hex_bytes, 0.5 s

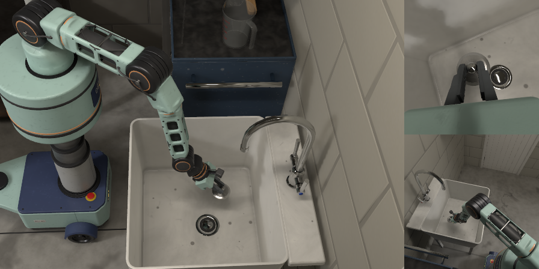R 147 1595 894, 65 76 -10, -15 0 -99, 19. Camera 1738, 4 81 58, 100 -4 0

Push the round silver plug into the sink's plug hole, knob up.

69981C934800800800FFF
